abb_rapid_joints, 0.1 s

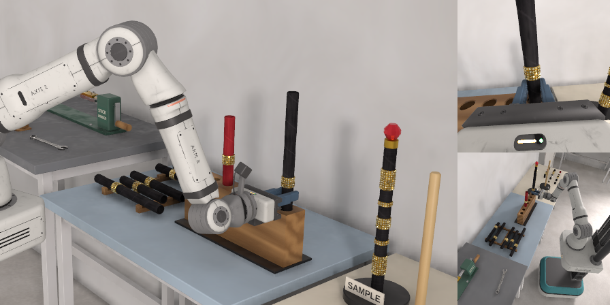R joints 71 55 103 -55 -77 17, 441 -561 165, 95 -30 0, -30 -95 0, 24. Torso joints 488. Camera -929 -1235 720, 82 50 -29, 53 -85 3
MoveAbsJ [71.1,55.3,103.1,-55.4,-77.4,17.5], vmax, fine, tool0;
g_MoveTo 24.4;
Set_torso [487.9];

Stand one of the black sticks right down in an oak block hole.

MoveAbsJ [71.1,55.6,103.0,-55.4,-77.6,17.3], vmax, fine, tool0;
g_MoveTo 37.4;
